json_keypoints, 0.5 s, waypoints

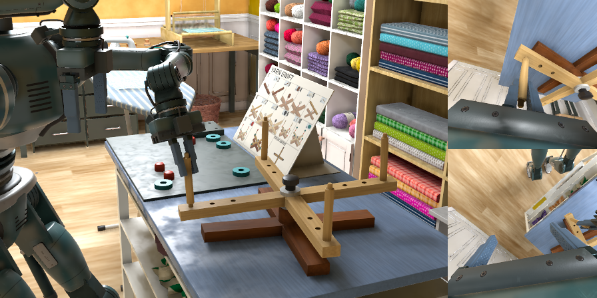R 353 -326 360, 0 0 -100, 0 100 0, 110. L 468 -78 174, 32 -31 -90, 77 63 6, 16. Base. Camera 744 -1241 634, -16 93 -33, 99 17 0
{"right": {"points": [352.7, -325.7, 480.1, 352.9, -390.6, 360.1, 352.8, -260.6, 360.1]}, "left": {"points": [429.4, -41.7, 282.0, 481.7, -66.9, 175.5, 453.9, -89.7, 173.3]}, "base": [0.0, 0.0, 0.000]}

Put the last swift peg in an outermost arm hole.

{"right": {"points": [353.1, -325.7, 479.9, 353.2, -390.6, 359.9, 353.1, -260.6, 360.0]}, "left": {"points": [444.5, -36.3, 304.8, 483.1, -69.5, 195.7, 467.7, -82.2, 195.9]}, "base": [0.0, 0.1, 0.000]}
